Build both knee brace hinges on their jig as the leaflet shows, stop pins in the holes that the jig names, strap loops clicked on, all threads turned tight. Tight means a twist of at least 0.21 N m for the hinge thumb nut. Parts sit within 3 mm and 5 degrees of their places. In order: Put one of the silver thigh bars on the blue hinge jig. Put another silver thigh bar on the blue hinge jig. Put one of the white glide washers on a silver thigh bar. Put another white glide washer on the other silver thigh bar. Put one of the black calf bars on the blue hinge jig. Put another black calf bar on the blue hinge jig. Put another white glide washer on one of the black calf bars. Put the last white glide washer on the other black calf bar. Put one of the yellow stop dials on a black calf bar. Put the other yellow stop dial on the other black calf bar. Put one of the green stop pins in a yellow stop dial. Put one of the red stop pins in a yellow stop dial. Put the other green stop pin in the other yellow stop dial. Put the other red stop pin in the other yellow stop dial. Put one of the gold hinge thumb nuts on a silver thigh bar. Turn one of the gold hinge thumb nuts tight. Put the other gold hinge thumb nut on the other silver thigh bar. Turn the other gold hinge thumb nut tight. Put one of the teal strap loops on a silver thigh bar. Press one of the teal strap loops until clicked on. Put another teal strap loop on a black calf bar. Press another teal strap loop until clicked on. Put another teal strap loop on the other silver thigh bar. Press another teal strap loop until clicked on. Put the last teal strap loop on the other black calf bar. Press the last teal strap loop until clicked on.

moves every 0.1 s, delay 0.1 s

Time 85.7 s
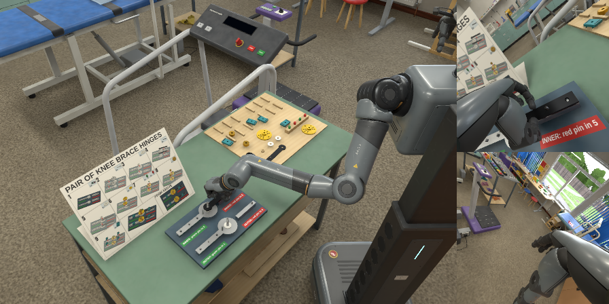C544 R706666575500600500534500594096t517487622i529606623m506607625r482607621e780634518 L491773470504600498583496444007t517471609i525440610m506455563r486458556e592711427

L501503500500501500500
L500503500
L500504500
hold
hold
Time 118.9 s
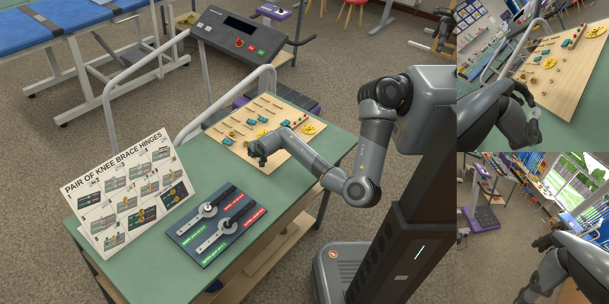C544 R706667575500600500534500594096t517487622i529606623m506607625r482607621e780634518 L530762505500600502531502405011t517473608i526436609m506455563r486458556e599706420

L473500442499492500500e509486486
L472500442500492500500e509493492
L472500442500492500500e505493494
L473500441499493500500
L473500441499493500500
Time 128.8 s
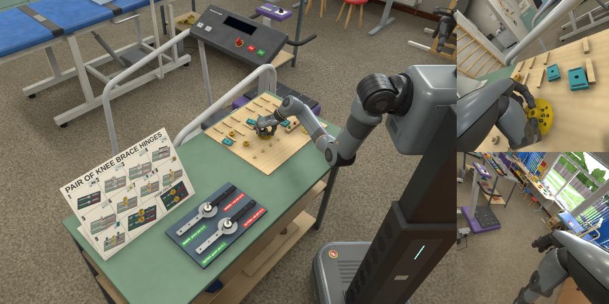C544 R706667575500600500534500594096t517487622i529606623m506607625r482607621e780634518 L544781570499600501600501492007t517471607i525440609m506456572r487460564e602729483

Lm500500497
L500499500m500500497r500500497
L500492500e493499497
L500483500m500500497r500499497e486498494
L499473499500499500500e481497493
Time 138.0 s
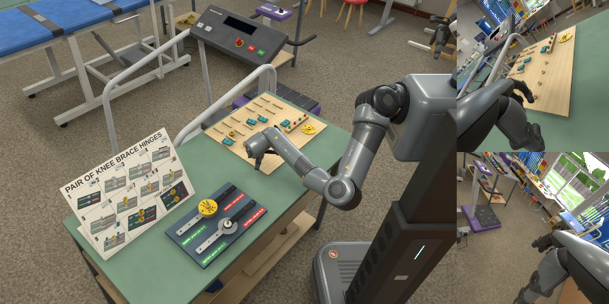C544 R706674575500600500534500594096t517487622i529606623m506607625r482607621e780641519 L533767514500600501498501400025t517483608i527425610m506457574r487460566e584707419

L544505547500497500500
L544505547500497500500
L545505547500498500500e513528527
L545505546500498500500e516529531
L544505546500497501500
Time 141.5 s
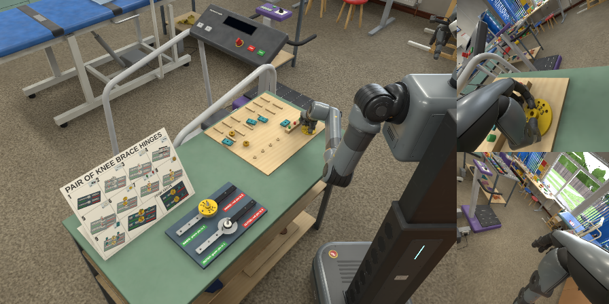C544 R706674575500600500534500594096t517487622i529606623m506607625r482607621e780641519 L598781581500600501509501400006t516471608i525440609m506457569r487459561e598736466

Lt502498499i500505498m500500497
Lr500499498
R500495500e500494500 L500495500m500499498e500494500
R500487500e500487500 L500488500m500499500r500499500e500487500
R500482500e500482500 L500483500e500482500
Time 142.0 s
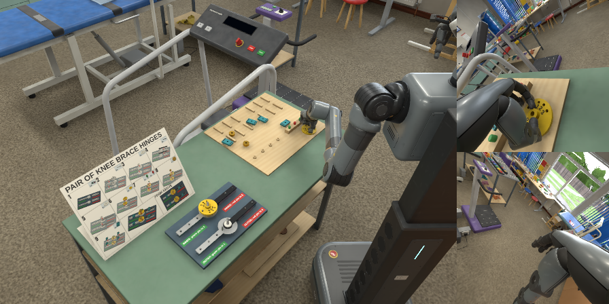C544 R706672575500600500534500594096t517487622i529606623m506607625r482607621e780640518 L598779581500600501509501400007t517472608i525440610m506456565r487459558e598735466

R500484499e500483500 L500483500e500483500
R500490499e500489500 L500489500e500489500
R500497500
hold
hold
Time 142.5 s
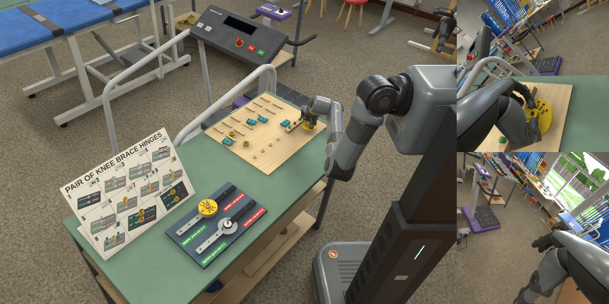C544 R706667575500600500534500594096t517487622i529606623m506607625r482607621e780633518 L598774581500600501509501400007t517472608i525440610m506456566r487458558e598729466

hold
hold
L499489498
L497477495500499500500
L490470487500496500500
L483469476500494500500
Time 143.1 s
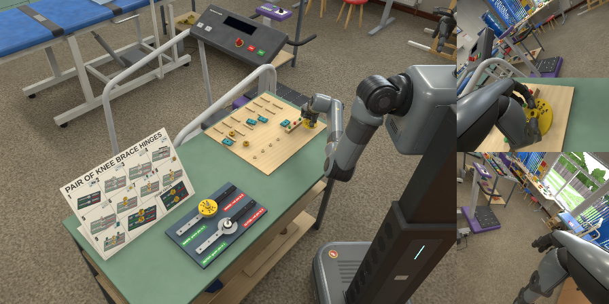C544 R706667575500600500534500594096t517487622i529606623m506607625r482607621e780634518 L597769580499600501510502400007t517472608i525440610m506456566r487458558e598728465

L475475463500490500500
L468484454500486500500t501497498i500506497m500500499
L466493450500483500500t501496498r500499499e499484453
L466499449500481500500t501495497i500507496m500500498e501481453
L465500449500480500500i499508496r500499499e506480456
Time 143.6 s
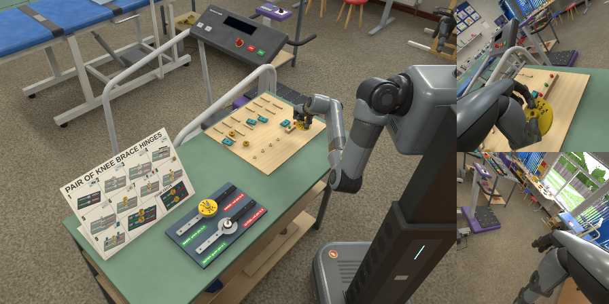C544 R706667575500600500534500594096t517487622i529606623m506607625r482607621e780634518 L583758559499600502531502405007t517472608i525440610m506455565r487458558e598724447

L465500449500479500500t501494497i499509495r500500499e508478459
L466500449499478500500t501495498i499508496e504474461
L466501449499478500500t502494498e506474465
L465500449500477500500e508475469
L465500449500476500500t502495498e510477473
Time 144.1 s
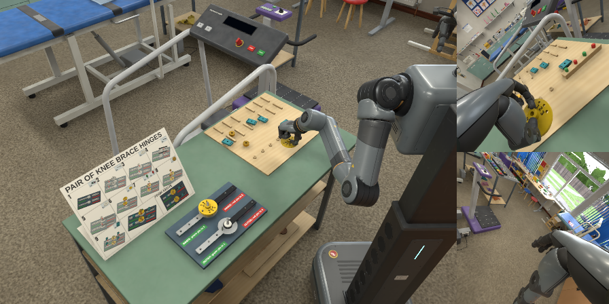C544 R706667575500600500534500594096t517487622i529606623m506607625r482607621e780633519 L563758531499600502566502425007t516471607i525440609m506456564r486457557e601711424

L466500449500476500500t502494497i499509495e508476477
L466500450500476500500e517485485
L465500450499476500500t502497498i500506497e525494493
L466500449499476500500t502496498i500507496e523497497
L466500450499477500500t502495498i499508496e516498498
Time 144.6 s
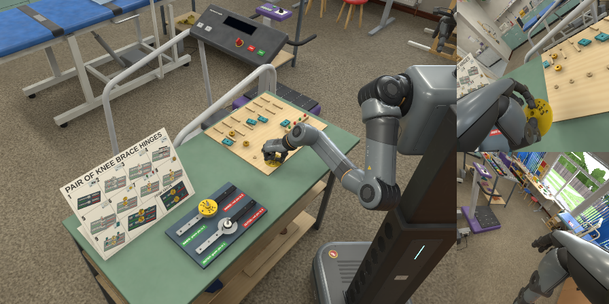C544 R706666575500600500534500594096t517487622i529606623m506607625r482607621e780634518 L544758503500600502593501463007t517471607i525440609m506456564r486457557e609701413

L465501449499477500500e510499499
L465501449500477500500t502494497e505500500
L466500449500478500500e501501500
L466500449499479500500e497501501
L466500450499480500500e492501501
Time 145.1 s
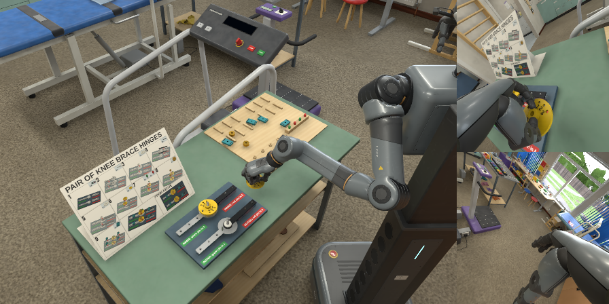C544 R706667575500600500534500594096t517487622i529606623m506607625r482607621e780634518 L524758475500600502600500506007t517471607i525440609m506456564r486457557e614700412

L465500450500481500500e488500500
R500500500 L466501451500483500500e486500500
L469502455499486500500e485500501
L474504461499488500500e486500501
L481507472499492501500
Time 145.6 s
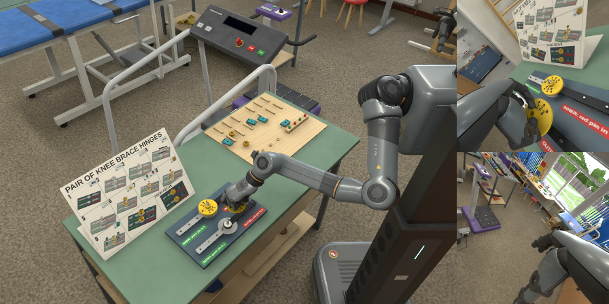C544 R706666575500600500534500594096t517487622i529606623m506607625r482607621e780634518 L505759448500600502592499539007t517471607i525440609m506456564r486457557e607700412

L489509484499496501500
L495506493
Lt502497499i500506497
Lt501499499i499505497
Lm500500501r500500501
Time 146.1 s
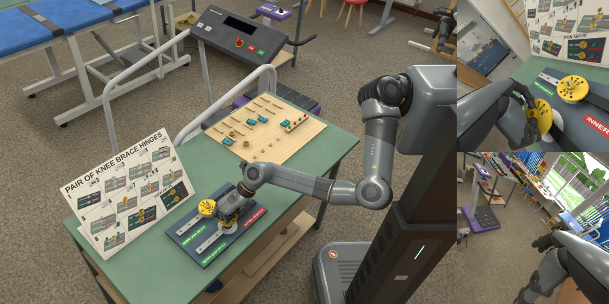C544 R706666575500600500534500594096t517487622i529606623m506607625r482607621e780634518 L499762439499600502589500546007t517471607i525440609m506456564r486457557e604700413

hold
L501502501500499500500m500500502
L501504501500498500500
L500505501
L500505500
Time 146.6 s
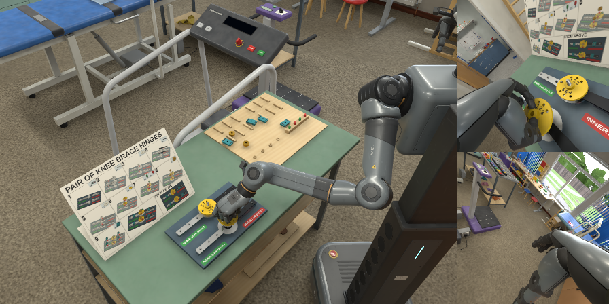C544 R706666575500600500534500594096t517487622i529606623m506607625r482607621e780634518 L499763440499600501588500547007t517472608i525440609m506456565r486457558e604701414

L500505500
L500506500
L500506501
L500505500
L500505500
